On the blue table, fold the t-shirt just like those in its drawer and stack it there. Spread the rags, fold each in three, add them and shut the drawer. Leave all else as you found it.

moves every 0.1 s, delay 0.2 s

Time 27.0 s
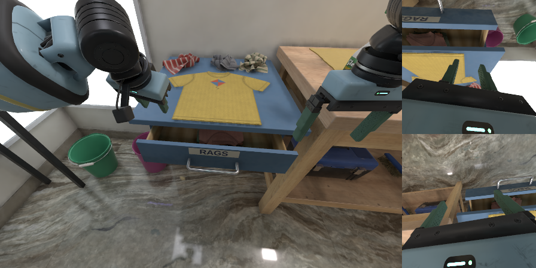C544 R571560307500600500400500500110e633519264 L474562343503588547403491522045e405535288 E500545

L491494515497493496500
L496497508
L498499503500499499500
hold
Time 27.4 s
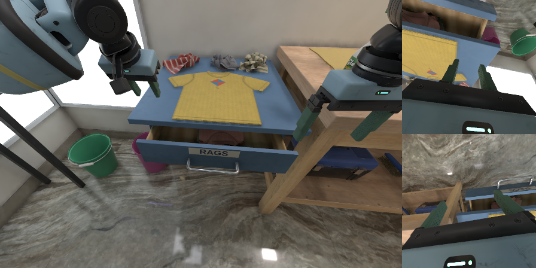C544 R571560307500600500400500500110e633518264 L469558352504591542400500509045e406533288 E500545

hold
hold
R500495500e500507504 L501495500e503504501
R500488499e500510507 L501487499e506505502
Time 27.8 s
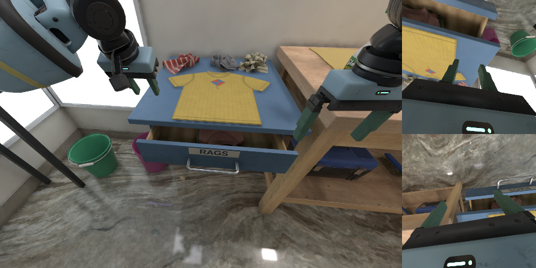C544 R571560307500600500400500500110e633518264 L469558352505591542400501509045e406533288 E500545

R500481499e498506507 L500480499501500500500e508501501
R500476500e496501507 L500476500e509496501
R500473500e495499507 L500473500e511493502
R500478500e496497505 L500478500e509492501
